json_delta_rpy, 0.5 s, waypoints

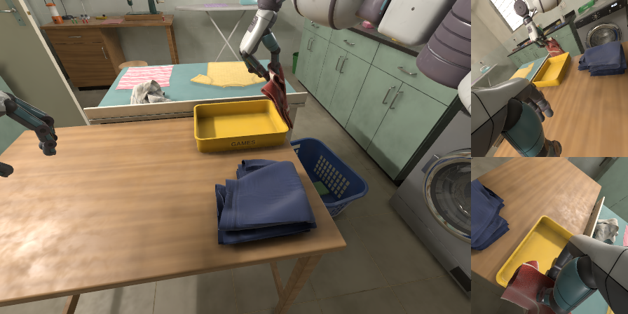R 906 -229 206, 0 -44 -90, 1 90 -44, 4, tips 29 34 154, 30 61 154, 4 57 153. L 618 321 197, 6 -7 -100, -64 77 -9, 49, tips 21 -23 153, 30 -93 155, 5 -93 154. Base. Head -10 42. Camera 259 -14 460, 73 -13 -67, -17 -99 0

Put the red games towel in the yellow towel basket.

{"right": {"position": {"x": 0.2, "y": 111.9, "z": -114.1}, "rotation": {"roll": -7.9, "pitch": 0.1, "yaw": 0.3}, "grip": 0.00, "thumb": {"thumb_x": -2.4, "thumb_y": 37.5, "thumb_z": -14.1}, "index": {"index_x": -1.4, "index_y": -24.6, "index_z": -11.7}, "middle": {"middle_x": 2.4, "middle_y": -8.1, "middle_z": -5.5}}, "left": {"position": {"x": 0.0, "y": 0.0, "z": -0.1}, "grip": 0.42, "thumb": {"thumb_x": -0.4, "thumb_y": 0.8, "thumb_z": 0.0}, "index": {"index_x": 0.0, "index_y": -0.3, "index_z": 0.0}, "middle": {"middle_x": 0.0, "middle_y": -0.1, "middle_z": 0.0}}, "head": {"pan": -0.1, "tilt": 0.0}}
